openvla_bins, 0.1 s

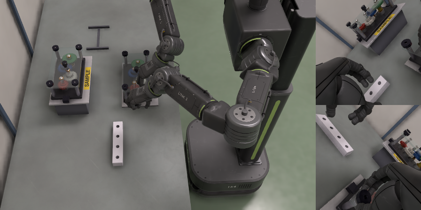R -39 -79 1397, 0 60 80, -96 23 -17, 20, tips 13 22 104, 20 54 106, 5 55 105, -8 36 47, -18 35 43. L -66 2 1272, 0 60 80, 99 10 -7, 35, tips 13 -15 105, 20 -63 105, 5 -63 105, -9 -34 55, -18 -33 50. Base. Camera 1173, 0 -60 -80

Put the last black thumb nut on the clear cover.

128 128 127 128 128 128 68 128 128 128 128 128 128 128 128 128 128 128 128 128 128 128 128 128 128 128 128 128 127 128 128 128 128 128 128 128 128 128 128 128 128 128 128 128 128 128 128
